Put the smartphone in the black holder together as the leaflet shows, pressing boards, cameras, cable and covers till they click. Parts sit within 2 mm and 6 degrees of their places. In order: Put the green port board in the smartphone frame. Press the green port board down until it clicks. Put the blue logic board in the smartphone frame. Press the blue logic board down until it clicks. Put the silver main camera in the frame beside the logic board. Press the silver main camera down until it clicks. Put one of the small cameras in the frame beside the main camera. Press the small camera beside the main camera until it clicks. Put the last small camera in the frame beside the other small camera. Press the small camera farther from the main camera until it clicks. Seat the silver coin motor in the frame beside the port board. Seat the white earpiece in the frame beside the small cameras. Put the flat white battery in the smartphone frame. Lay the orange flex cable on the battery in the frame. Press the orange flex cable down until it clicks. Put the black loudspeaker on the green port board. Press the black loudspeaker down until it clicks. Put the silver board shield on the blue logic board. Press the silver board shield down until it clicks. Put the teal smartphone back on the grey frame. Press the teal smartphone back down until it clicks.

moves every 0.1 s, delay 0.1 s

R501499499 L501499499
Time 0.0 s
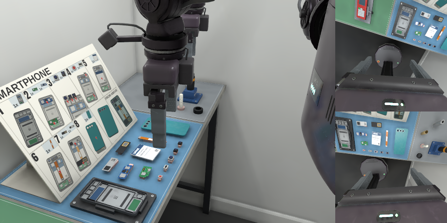C529 R521573446500600500515500599110e593485459 L505573362500600500515500599110e540466299

R501493494
R500485487
R499478481
R498474478 L501500498
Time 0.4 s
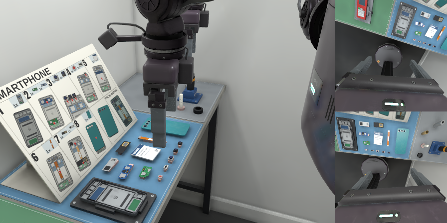C529 R520569443500600500515500599110e593484458 L505573362500600499515500599110e540465299

R498472478
R498472478
R498473478
R498473478
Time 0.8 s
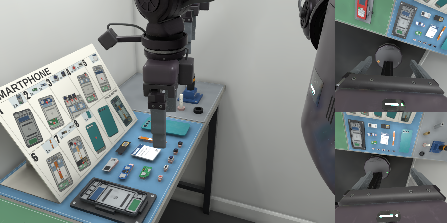C529 R519557434500600500515500599110e593478453 L505573362500600500515500599110e540466299

R498477481
R499484486
R500491492
hold
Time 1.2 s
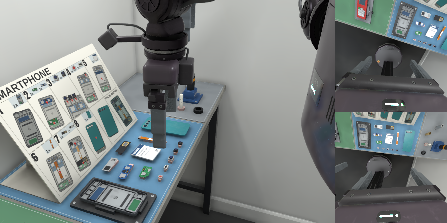C529 R518548427500600500515500599110e592474448 L505573362500600500515500599110e540466299

R501499499
hold
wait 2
R501499498
R502498497
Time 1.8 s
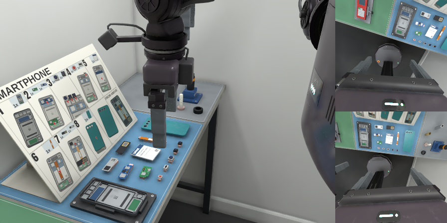C529 R518548426500600500515500599110e592474448 L505573362500600500515500599110e540466299

hold
hold
hold
B501497500
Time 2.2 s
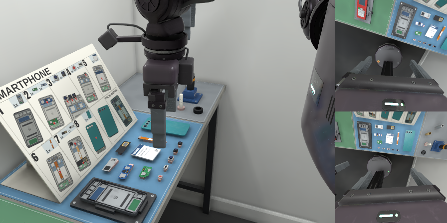C529 R518548426500600500515500599110e592474448 L505573362500600500515500599110e540466299

B502491500
B503482500
B505472499
B507464499
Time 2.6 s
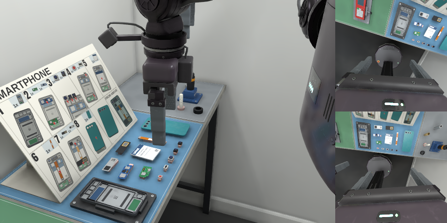C529 R518547429500600501515499599110e592474452 L505573365500600500515500599110e540466303

B509457499
B510452499
B511448499
B511446499
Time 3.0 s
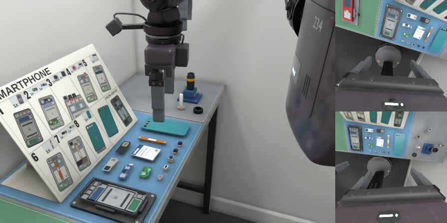C529 R517548449500600500516500599110e591474470 L504573385500600500516500599110e538466322

B511444499
B511444499
B510447499
B510450499
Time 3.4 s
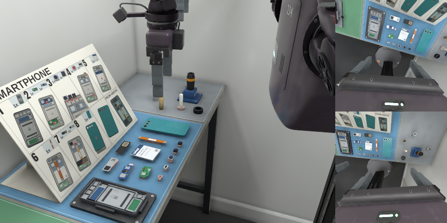C529 R516548475500600500516500599110e591474496 L503573411500600499516500599110e537466347

B509455499
B508461499
B506469499
B504477500
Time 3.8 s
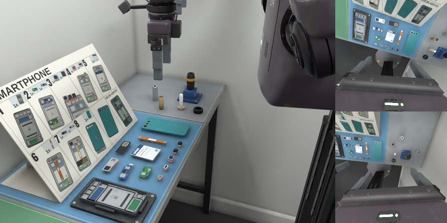C529 R516548496500600500516500599110e590474516 L503573432500600499516501599110e537465368

B503486500
B501494500
hold
hold
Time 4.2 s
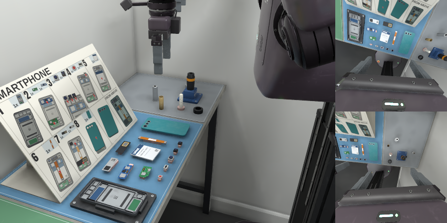C529 R516548503500600500516500599110e590473523 L503573439500600499516501599110e536465375

hold
hold
hold
hold
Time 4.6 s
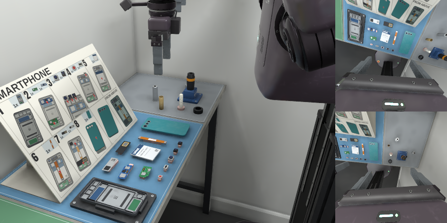C529 R516548502500600500516500599110e590474523 L503573439500600500516500599110e536466375

hold
hold
hold
L496504489500513500500
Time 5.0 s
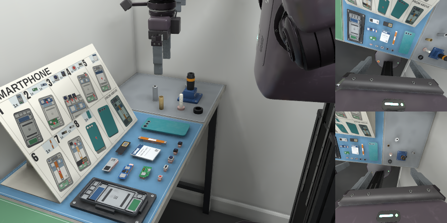C529 R516548503500600500516500599110e590474524 L503573439500600500516500599110e536466375

L491509479500526500500
L490511478500527500500e511496506
L493509483500521500500e527493524
L496504489500513501500e528494527
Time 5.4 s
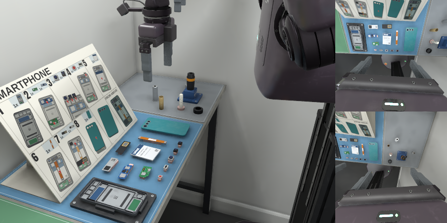C529 R516548503500600500516500599110e590474524 L499577433501600499544500590110e539464376

L500500495e513498514
Le501500504
hold
hold
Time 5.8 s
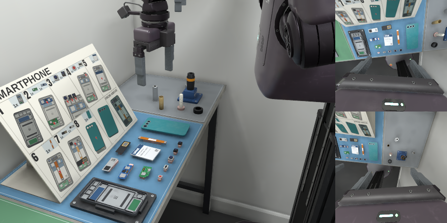C529 R516548503500600500516500599110e590474524 L498578430500600499554501584110e547463382

hold
hold
hold
L502498499
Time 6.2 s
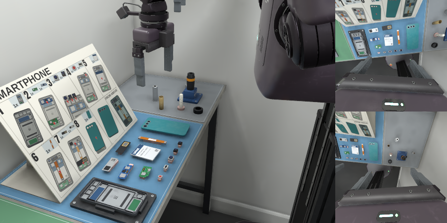C529 R516548503500600500516500599110e590474524 L498578430500600499554501584110e547463382

L502499498
hold
hold
L501499499
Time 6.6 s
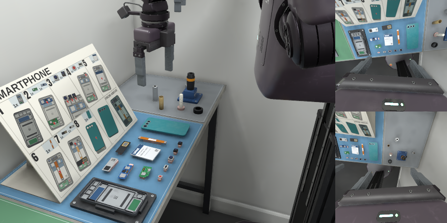C529 R516548503500600500516500599110e590474524 L498578430500600499554501584110e547463382

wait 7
L500500498
hold
hold
hold
hold
L501500499500498500500
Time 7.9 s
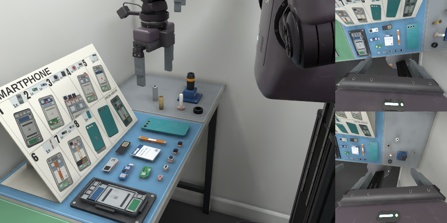C529 R516548503500600500516500599110e590474524 L498578430500600499554501584110e547463382

L501500500501496500500
L501501501501494500500
L501502501501491499500
L500502501502488499500
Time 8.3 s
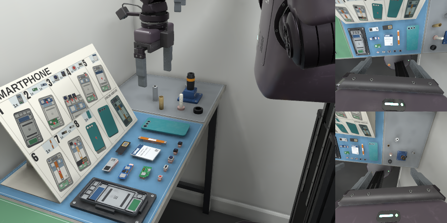C529 R516548503500600500516500599110e590474524 L498578430500600500548500588110e546463382

L500503502502485500500
L500504502502483500500
L501504503502481499500
L500504503502479499500
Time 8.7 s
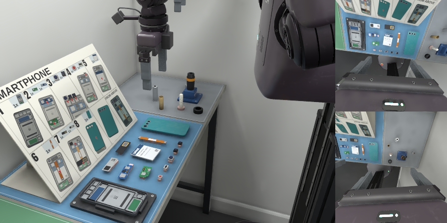C529 R516548503500600500516500599110e590474524 L498580432501600503525497597110e542464380

L499505503502477499500
L499505503502474499500
L500505503503472498500
L499506503503470498500
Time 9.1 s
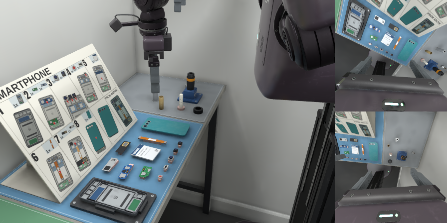C529 R516548503500600500516500599110e590474524 L497582434501600506487494599110e537465377

L499506502502468497500e481510489
L498506502502466497500e480511488
L498507501503465497500
L497507500503464497500
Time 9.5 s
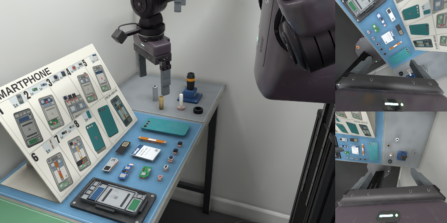C529 R516548503500600500516500599110e590474524 L496585435501599510441492580110e529469372

L497507500502462496500
L497507499502461495500
L496507498502460495500e480516487
L496507496501459495500e480517486
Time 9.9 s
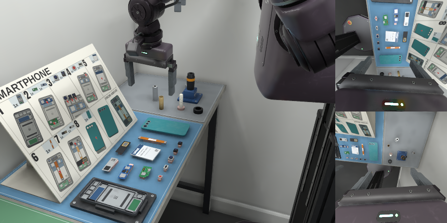C529 R516548503500600500516500599110e590474524 L495589435501599514406496533110e522474368

L495508495501458494500
L495508494501458494500
L496508493501458495500
L496508491501458495500e485519486
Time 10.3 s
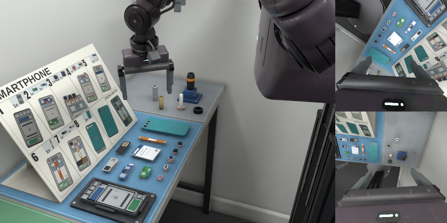C529 R516548503500600500516500599110e590474524 L492593433500599515405505470110e514481362

L495509490500458494500e485521486
L494509488500458494500e487520488
L495509487500459494500e489519488
L496509487499460495500e489519488
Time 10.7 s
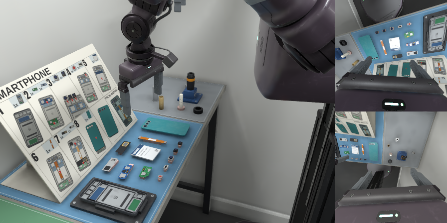C529 R516548503500600500516500599110e590474524 L489597429499599515443512419110e508490355

L497510486498460495500e490520489
L497509485499461495500e492519489
L497509484499463496500e494517489
L497509484498465496500e494517490
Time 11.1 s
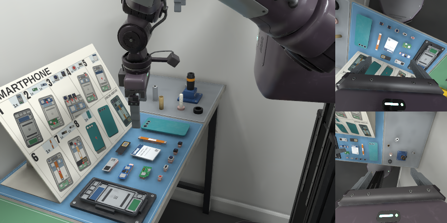C529 R516548503500600500516500599110e590474524 L487601423499599512501512401110e504498350

L498509484498467497500e495518491
L498508484498468497500e496516491
L499508484498470497500e497514492
L499508485498472498500e497514493
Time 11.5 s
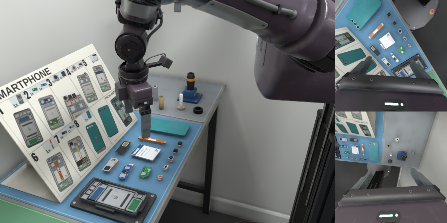C529 R516548503500600500516500599110e590474524 L486605416499600508550508414110e502505345

L500507485497474498500e497514494
L500506486497476498500e498511494
L501506487498479499500e499510495
L501505489498482499500e499510495
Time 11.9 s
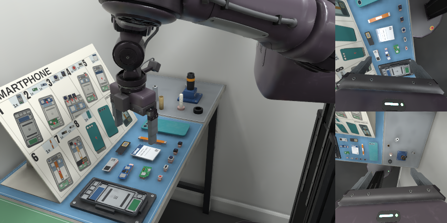C529 R516548503500600500516500599110e590474524 L485609410499600504579503439110e501511341

L501504490498485499500e499508496
L501503491498487500500e499506497
L501502493499490500500e499506499
L501502495499492500500
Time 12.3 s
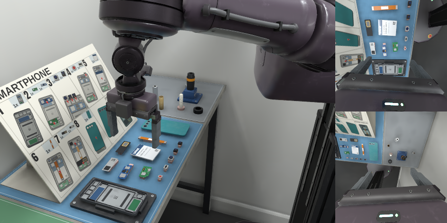C529 R516548503500600500516500599110e590474524 L485610406500600501591501458110e501514339

L501501496499495500500
L501500498500498500500
hold
hold
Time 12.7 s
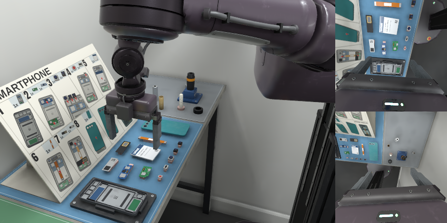C529 R516548503500600500516500599110e590474524 L485611405500600500593500464110e501515338

hold
hold
L501499500
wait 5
L506511501500496500460
L511523501500491500460
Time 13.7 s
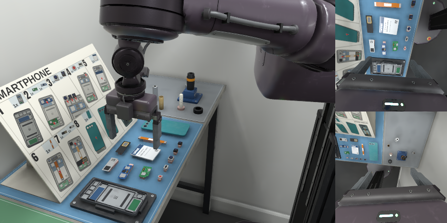C529 R516548503500600500516500599110e590474524 L485611405500600500594500465110e501515338

L511530501500490500460
L509531501500491500500
L507529500500494500460
L505524500500498500460
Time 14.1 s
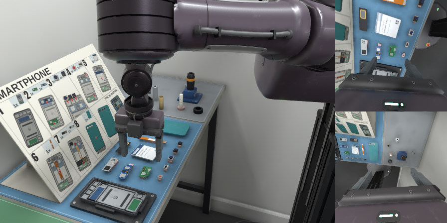C529 R516548503500600500516500599110e590474524 L490625406500600500598500478073e499523340

L502516500500500500460
L501509500500500500467
L501504500
L501501499
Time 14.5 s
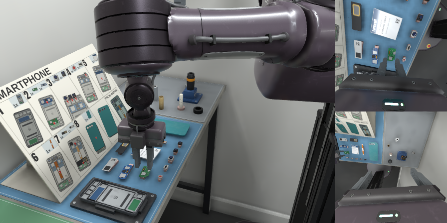C529 R516548503500600500516500599110e590474524 L490631406501600499598499479018e497527342

hold
hold
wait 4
L500506499501501501500e499499503
L500512499e499504502
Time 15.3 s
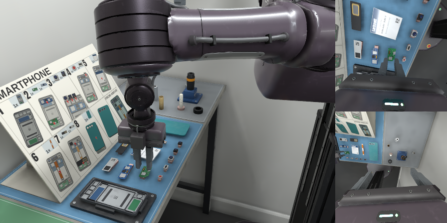C529 R516548503500600500516500599110e590474524 L490632406500600500598500479018e497528342

L500512499500501500500
L501509499
L501505500
L501504500
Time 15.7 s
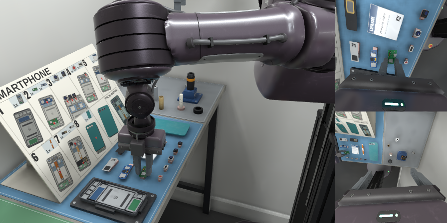C529 R516548503500600500516500599110e590474524 L490637406500600500597500478018e497529343

hold
L501501499500500500491
hold
hold
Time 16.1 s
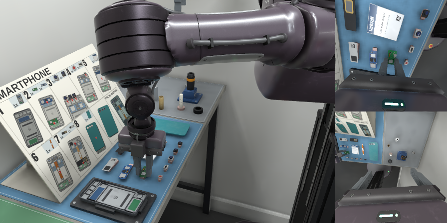C529 R516548503500600500516500599110e590474524 L490637406500600500597500478018e497530343

hold
L501501499500500500497
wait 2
L501497499
L501494499
L500494500
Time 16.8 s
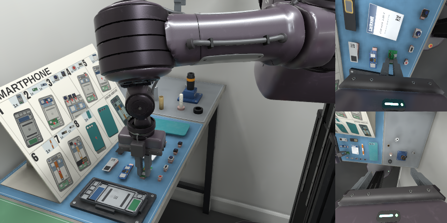C529 R516548503500600500516500599110e590474524 L490637406500600500597500477010e497530343

L501495499
L500489492500502500500
L499484484500503500500
L498485476500504500500
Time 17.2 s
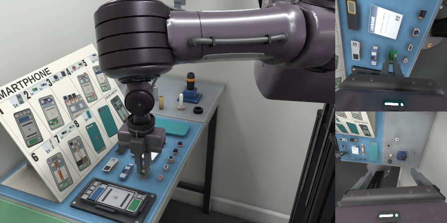C529 R516548503500600500516500599110e590474524 L490634405500600500597500476010e498528341

L497489470500505500500
L496493467500505500500e515492474
L496497466500504500500e516494474
L496499466500504500500e517498475
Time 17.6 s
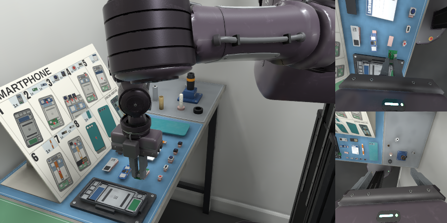C529 R516548503500600500516500599110e590474524 L488629392500600500595500470010e503524329

L497501467500504500500e518506475
L497504471e516511478
L497506476
L499507484
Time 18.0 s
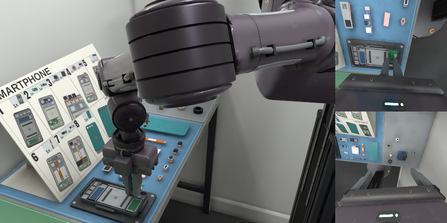C529 R516548502500600500516500599110e590474524 L486629378500600500594500465010e511526318

L500506492
hold
hold
hold
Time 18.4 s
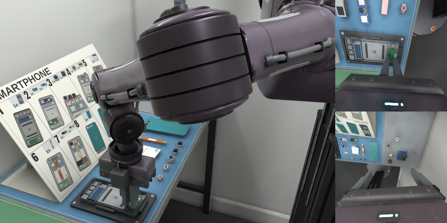C529 R516548502500600500516500599110e590473524 L485632374500600500594500465010e514527315

hold
L501500500
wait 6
L501501500500501500500
L500503500
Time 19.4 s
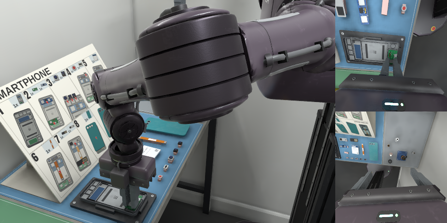C529 R516548502500600500516500599110e590473524 L485632374500600500594500465010e513527315

L500504500
L501503500500500500506
hold
hold
